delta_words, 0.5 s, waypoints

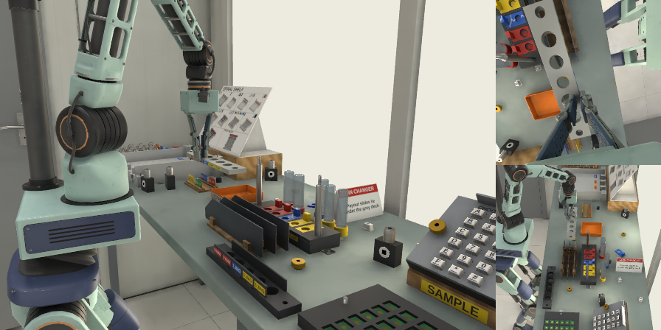R -135 210 1113, 0 100 0, -87 0 -50, 9. Base. Camera 383, 0 21 98, 100 0 0

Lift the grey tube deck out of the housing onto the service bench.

R left 106 down 64 away 72 tipaway 0 close 8 B500500500
